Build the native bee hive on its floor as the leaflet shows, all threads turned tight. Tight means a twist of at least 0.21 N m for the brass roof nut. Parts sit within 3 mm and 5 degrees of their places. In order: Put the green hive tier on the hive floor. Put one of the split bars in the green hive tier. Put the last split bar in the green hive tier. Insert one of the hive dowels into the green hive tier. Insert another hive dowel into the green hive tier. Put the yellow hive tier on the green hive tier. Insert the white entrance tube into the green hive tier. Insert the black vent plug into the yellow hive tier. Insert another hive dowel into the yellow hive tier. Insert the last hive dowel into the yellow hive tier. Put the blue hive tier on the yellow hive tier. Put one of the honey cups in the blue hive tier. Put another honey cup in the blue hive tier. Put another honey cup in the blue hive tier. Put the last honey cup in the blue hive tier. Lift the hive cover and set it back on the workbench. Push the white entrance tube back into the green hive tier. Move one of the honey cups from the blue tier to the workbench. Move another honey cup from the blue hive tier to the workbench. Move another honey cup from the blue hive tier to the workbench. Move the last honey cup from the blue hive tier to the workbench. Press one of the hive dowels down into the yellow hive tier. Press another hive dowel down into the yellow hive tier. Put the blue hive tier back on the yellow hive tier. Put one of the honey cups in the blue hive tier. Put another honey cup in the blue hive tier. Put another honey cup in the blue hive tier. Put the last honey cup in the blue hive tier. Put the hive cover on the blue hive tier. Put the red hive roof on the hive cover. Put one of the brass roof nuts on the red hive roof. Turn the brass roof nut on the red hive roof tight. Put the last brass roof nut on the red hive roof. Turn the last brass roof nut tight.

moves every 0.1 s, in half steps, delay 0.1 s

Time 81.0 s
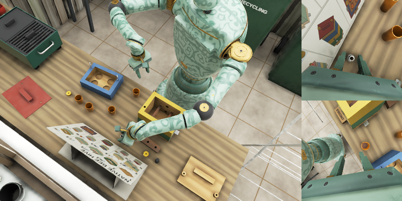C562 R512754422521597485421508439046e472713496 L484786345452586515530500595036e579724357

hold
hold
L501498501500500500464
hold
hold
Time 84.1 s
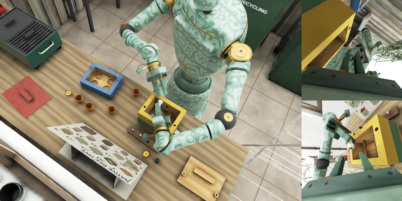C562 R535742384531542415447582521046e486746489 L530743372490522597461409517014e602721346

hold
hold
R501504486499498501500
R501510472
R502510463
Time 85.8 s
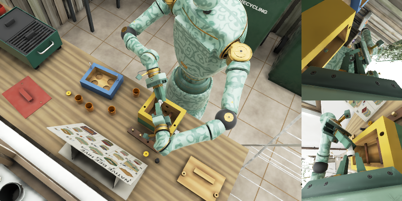C562 R535744376532542415446582520021e488746484 L530743372490522597462409517015e602721346

hold
hold
L499494484
L495488456
L493472450
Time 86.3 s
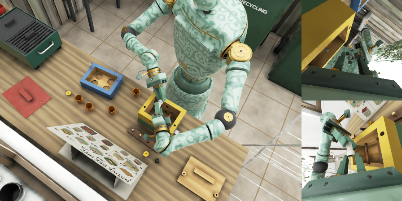C562 R535744376532542415446582520021e488746484 L530743370490522597462409517036e601721346

R500500500 L496446471
R501496510 L499428493
R503490530 L500426500
R501490534 L500436500
R500494521 L500448500
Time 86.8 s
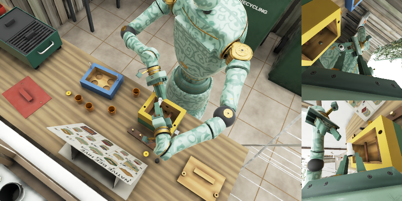C562 R535743380531542415446582520021e488746486 L529728364490522597462409517036e598714346

L501466501
hold
hold
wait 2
B500501499
B497507490
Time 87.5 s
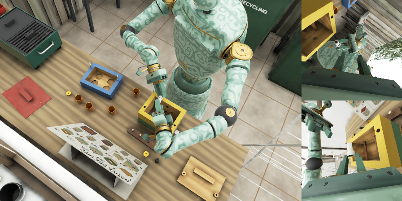C562 R535743381532542415446582520021e487746488 L529722364490522597462409517036e598711345

B493518474
L503498500 B490527461
B490528459
R501500499 B492520470
B496510484
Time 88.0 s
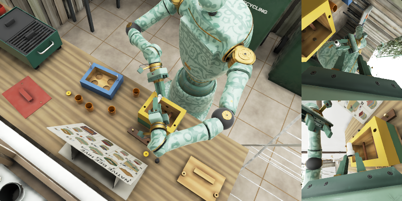C562 R535743383523542412448582525021e496746494 L527722366499522598463409520036e593711341

B495510485
B491518473
B487525462
B487525462
B491518473
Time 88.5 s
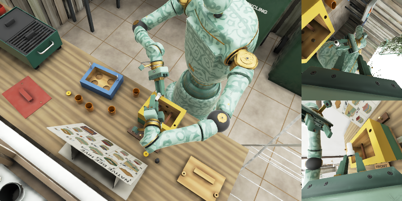C562 R534743385515542411451582530021e506746499 L524722369508522597465409523036e589711339

B495509485
B494509484
B488517471
B484524461
B484523463
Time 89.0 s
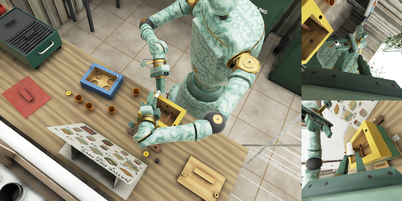C562 R534743389507542409454582534021e517746504 L523723374517522596467409527036e585711337

B490515476
hold
hold
hold
hold
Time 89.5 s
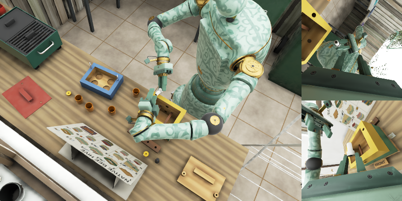C562 R535743391501542409456582538021e526746508 L523723377524522595469409529036e582711336

hold
hold
hold
R529498509504498504500 L507522475484502506500
R558500520508496512500 L513550445465502512500
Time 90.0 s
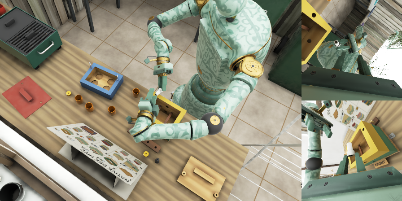C562 R535743391501542409456582538021e526746508 L523723377524523594470409530036e582711336

R584508527512494516500 L517570420452504519500
R588524529515492519500 L519580410444504521500
R567556523516492521500 L518582403439506522500
R539586516516490521500 L518582400439506522500
R519604510515490519500 L517582399438506521500
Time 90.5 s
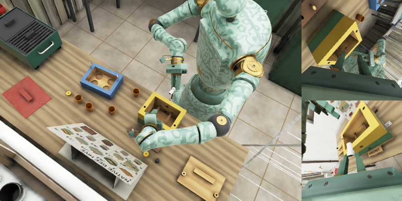C562 R554751397498552415441568543021e528749506 L527742355519566573486428568036e587705332

R510608508515490519500 L517580399438506521500
R508608506516492518500e519524510 L517576399439508519500
R507600505515492516500e515520505 L517576399439508519500
R500574497511494512500e511514498 L514574399438508518500
R493546490507496507500e506508492 L514570404442506517500
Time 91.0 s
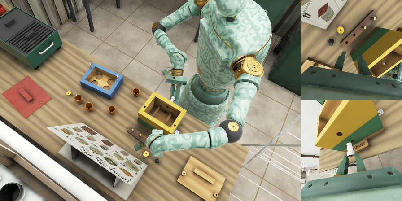C562 R556779399496563422428552546021e533756508 L531764328507596526500474596036e598705326

R492520488e502500490 L509558433460504512500
R497508494 L508548464477502507500
R500502497 L504530483490502504500
L503516495496502501500
L501504499499500501500
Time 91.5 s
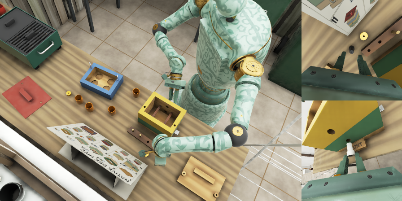C562 R554783397495564423427550546021e534757507 L533776315500600500504500600036e604709324

hold
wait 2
R499500499
R497500494503498500500
R496500490
R492500488501500499500
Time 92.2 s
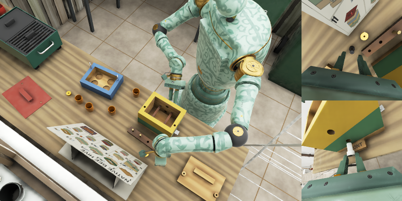C562 R554783396495564424426550546021e534757506 L533776315499600500504500600036e604709324

R491500487
R491498484
R486498475
R480498469
R483500475
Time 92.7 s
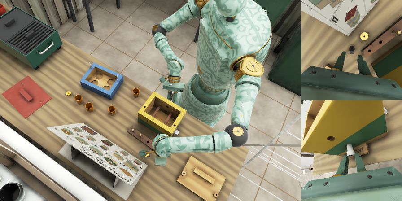C562 R551783391496565424427550546021e533755502 L533776315499600500504500600036e604709324

R492500485
R496498496
R499498499
hold
hold
L500516500
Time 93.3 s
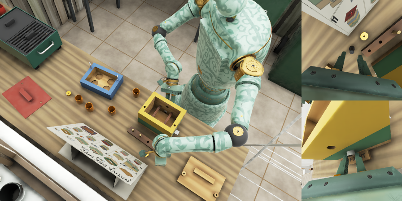C562 R549783388496565424427550546021e533754499 L533776315499600500504500600036e604709324

L499532501
L499538501
L500534500
L503532500
L503530500
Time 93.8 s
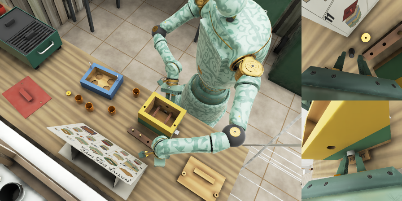C562 R549783388496565424427550546021e533754499 L533783315499600500504500600036e603712324

L501518501
hold
hold
hold
R500498500
R500498500500500500519 L500500500500500500464
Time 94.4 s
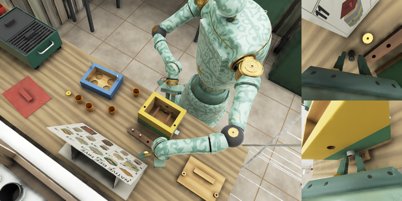C562 R549783388496565424427550546021e533754499 L533788315499600500504500600036e603714325

hold
L500498500
hold
R503498506
R510494518499500501500
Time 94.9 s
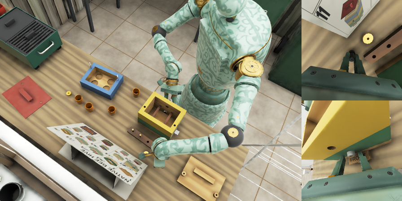C562 R549783388496565424427550546040e533754499 L533788315499600500504500600014e603714325

R518484529496498504505 L501490501
R513450523489496512500 L501462510503500500500
R502412509482494519500e482480513 L500434521507502499500
R496390498476492521500e476470506 L498416542511504498500
R495386497475492523500e477470504 L497412562519504497500
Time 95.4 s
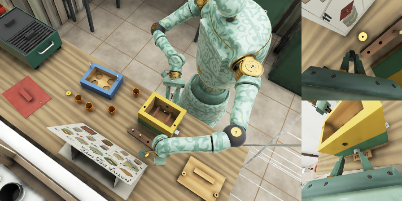C562 R551770392493557418421547539045e532753504 L533779318499600503505497600014e604711324

R496384498475492526500e479472503 L497410575521504497500
R496382498475492526500e479468500 L497408578523506496500
R496382498475492526500e479466497 L497408578523506496500
R496382498475494526500e480466496 L496410579523504496500
R496382498475496526500e481464493 L496410579521504497500
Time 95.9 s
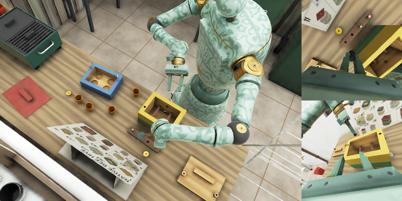C562 R550740392489535407409534524045e526745504 L532755337503598521509478597014e603703324

R493382501473496527500e482464495 L496408579523506498500
R480390510472496528500e482468513 L497408578524506497500
R461404519471498531500e485474535 L497408578523506496500
R436434528471500531500e491488562 L497408578523504496500
R422464530473500527500 L497408578523504498500
